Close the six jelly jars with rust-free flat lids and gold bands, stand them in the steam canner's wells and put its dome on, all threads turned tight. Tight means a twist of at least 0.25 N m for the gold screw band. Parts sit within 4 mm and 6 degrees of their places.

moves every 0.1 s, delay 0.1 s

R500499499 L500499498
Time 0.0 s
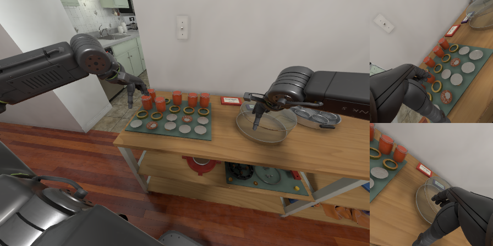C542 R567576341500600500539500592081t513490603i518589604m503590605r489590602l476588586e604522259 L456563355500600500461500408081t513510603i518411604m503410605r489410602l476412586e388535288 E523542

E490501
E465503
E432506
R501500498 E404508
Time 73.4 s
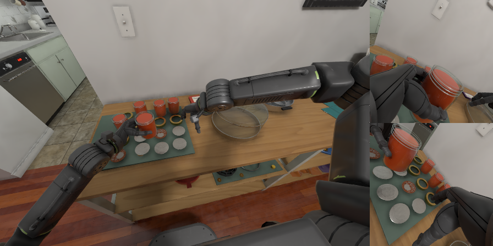C545 R504589339500600500439500579081t512490603i520589604m505589605r492534555l482533550e592528306 L470590329587530540541500409063t513498605i517423605m503423605r489423602l476427592e399610238 E489545

R464504505500493500500 L556530463500514500500
R449509508500489500500 L552535466500513499500
R436515510500486501500e443507527 L547541469500513499500
R428521511500483501500e436512526 L539544474500511500500
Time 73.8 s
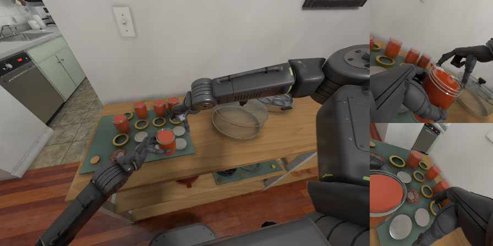C545 R490592342501600499431501572081t512490603i520589604m505589605r492534555l482533550e578528313 L486601319592529528529500404063t513498605i517423605m503423605r489423602l476427592e406617232 E489545

R425525512501481501500e432518523 L530544479500509500500
R425528512501481501500e431526519 L521538485500506500500
R427531512501481501500e432533514 L512530491500504500500
R432532511501483502500e437536508 L506521495
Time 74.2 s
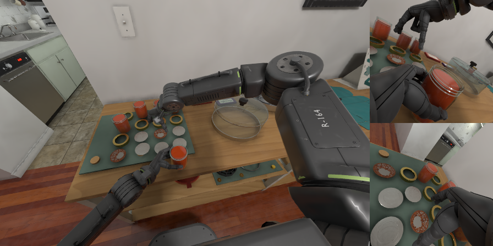C545 R461603347502600499415502553081t512490603i520589604m505589605r492534555l482533550e554536320 L495616313594529520520500402063t513498605i517423605m503423605r489423602l476427592e409619227 E489545

R440531509501485502500 L502512497
R452527507502489502500 L501505498
R467521504502492501500 Lt502463494
R481513502 L501500499
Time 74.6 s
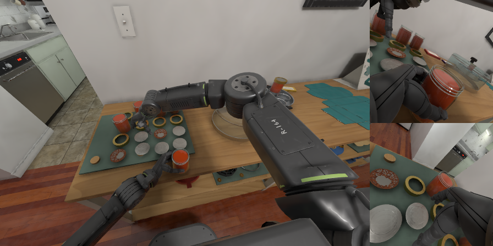C545 R447611349501600499409501542081t512490603i520589604m505589605r492534555l482533550e537547320 L496618312594529519520500402063t513498605i518423605m503423605r489423602l476427592e410620226 E489545

R492507501501498501500
hold
hold
hold
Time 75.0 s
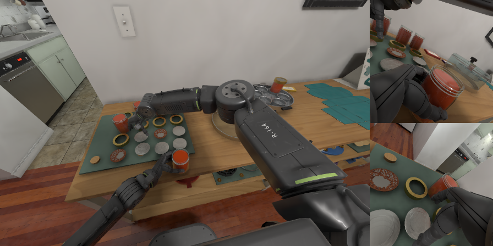C545 R444613350500600500408500540081t512490603i520589604m505589605r492534555l482533550e535550320 L496618312594529519520500402063t513498605i518423605m503423605r489423602l476427592e410620226 E489545

hold
Ri499500500m500495500
Ri496500500m499475496
Ri494500500m499455479
Ri494500500m500455465
Rm502472462
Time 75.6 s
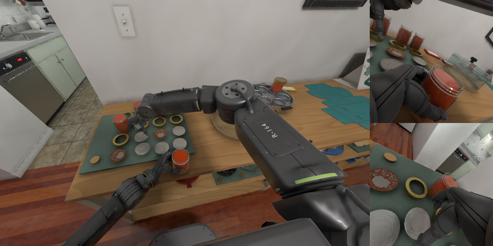C545 R444613350500600500408500540066t512490603i515589604m503547588r492534555l482533550e535550320 L496618312594529519520500402063t513498605i518423605m503423605r489423602l476427592e410620226 E489545

hold
R500499499
Rm500499497
Rt500502501i499498501
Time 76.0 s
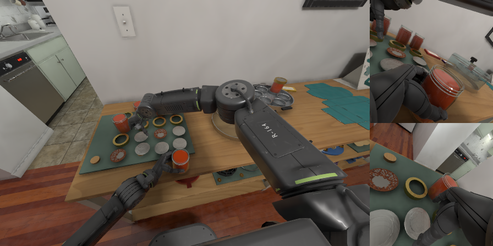C545 R444613350500600500408500540060t512490603i513587604m505537563r492534555l482533550e535550320 L496618312594529519520500402063t513498605i518424605m503423605r489423602l476427592e410620226 E489545

R501504500t500505501i500495501m500500499
R502510500t500516503i500484503m500500498r500500498l501500498
R502519500t500504501i500497501m500500499r500499500l501499500
R502524500t500498500i500505499r500500501 Lt501463494r501506501
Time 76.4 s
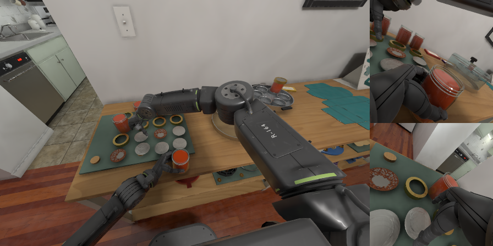C545 R444616350500600500408500540046t512498606i513578607m505537562r492534554l482533549e534552320 L496618312594529519520500402063t513498605i518424605m503423605r489423602l476427592e410620227 E489545

R501522500i500509498m500500501r500500501
R501516500
R501508500
Lr500505500
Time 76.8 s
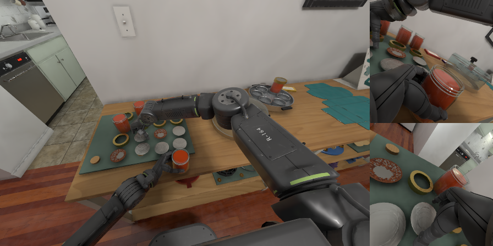C545 R444623350500600500408500540055t513493604i513586605m505537562r492534555l482532550e533556320 L496618312594529519520500402063t513498605i518424605m503423605r490423603l476427592e410620226 E489545

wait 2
Rt500504500i500496500
Rt500506500i500494500
Rt500506500i500494500
Rt500505500i500494500
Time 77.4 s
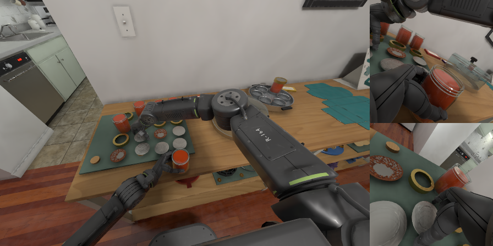C545 R444623350500600500408500540048t513498604i513580605m505537562r492534555l482532550e533556320 L496618312594529519520500402063t513498605i518424605m503423605r489423602l476427592e410620226 E489545

Rt500506500i500494500
Rt500506500i500494500
Rt500505501i500496501
Rt500507501i500493501m500500497r500500498l500500498
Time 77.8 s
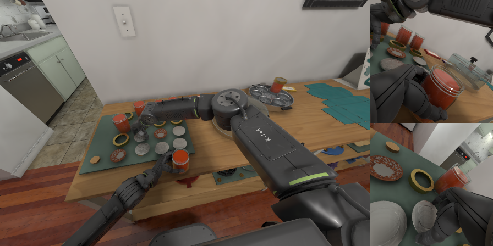C545 R444623350500600500408500540044t513500604i513577605m505537562r492534555l482532550e533556320 L496618312594529519520500402063t513498605i518424605m503423605r489423602l476427592e410620226 E489545

hold
Rt500508500i500492500r500500497
Rm500500497l501500498
hold
Rm500500497r500500498l500501498
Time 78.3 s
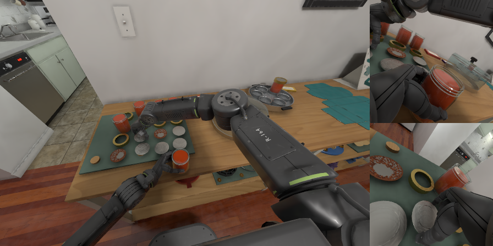C545 R444623350500600500408500540043t512501604i512577605m505537558r492534552l483533547e533556320 L496618312594529519520500402063t513498605i518424605m503423605r489423602l476427592e410620226 E489545

hold
hold
R502496498
R503491497r500501499l500501499e502492501
R507482495e507485502
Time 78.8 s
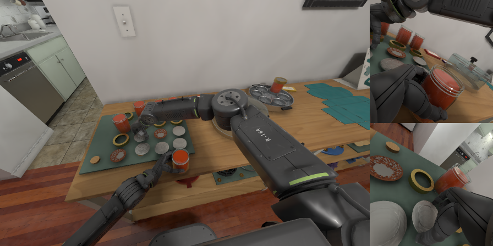C545 R445622350500600500408500540043t512501604i512577605m505537556r492534551l482534546e534555320 L496618312594529519520500402063t513498605i518424605m503423605r489423602l476427592e410620226 E489545

R512474491e514478503
R521466484e527470503
R530462478
R540462471
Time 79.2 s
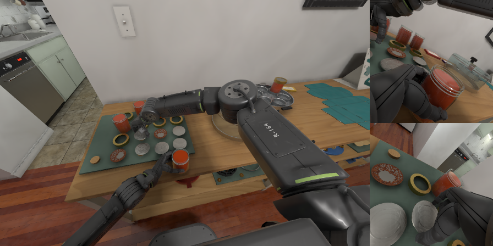C545 R449614347500600500408500540043t512501604i512577605m505537556r492535550l482534545e542545321 L496618312594529519520500402063t513498605i518424605m503423605r489423602l476427592e410620226 E489545

R547465465
R553471460
R556476458e558476490
R559482456e558481486 Lt500464494r501505500
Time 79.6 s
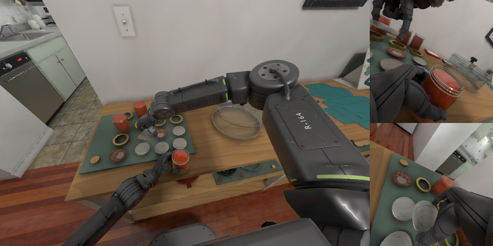C545 R467601334499600501408499540043t512501604i512577605m505537556r492535550l482534545e561535319 L496618312594529519520500402063t513498605i518424605m503423605r489423602l476427592e410620227 E489545

R559487456e558486483
R556494457e555494482
R551499461e550501482
R543504467e541503483
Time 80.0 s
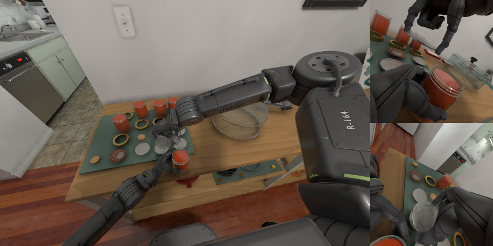C545 R487598320499600501408499540043t512501604i512577605m505537556r492535550l482534545e580532314 L495618313594529519520500402063t512499605i518424605m503423605r490423602l476427592e409620227 E489545

R533507474
R522507482
R513507490
R506504495
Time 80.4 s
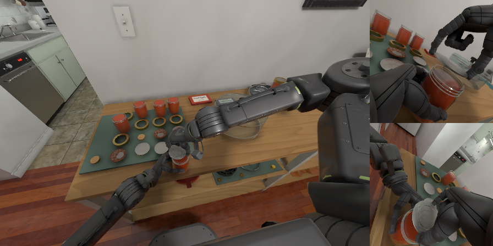C545 R495600313499600500408499540043t512501604i512577605m505537556r492535550l482534545e589534310 L495618313594529519520500402063t512499605i518424605m503423605r490423602l476427592e409620227 E489545

hold
hold
hold
R500502499
R500504499
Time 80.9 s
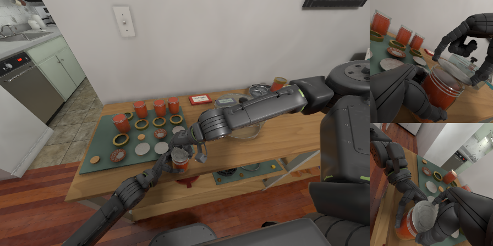C545 R496601313500600500408500540043t512501604i512577605m505537556r492535550l482534545e589534310 L495618313594529519520500402063t512499605i518424605m503423605r490423602l476427592e409620227 E489545

R500506499
R500507499
R500507499
R500505500
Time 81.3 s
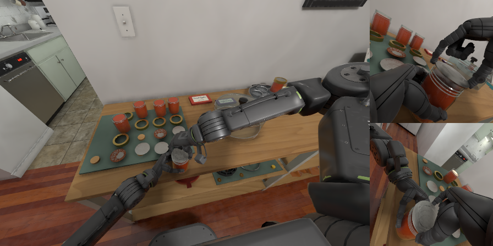C545 R496603313500600500408500540043t512501604i512577605m505537556r492535550l482534545e589536310 L495618313594529519520500402063t512499605i518424605m503423605r490423602l476427592e409620227 E489545

hold
hold
hold
Rt499505501i501494501
Rt500502500i501498500
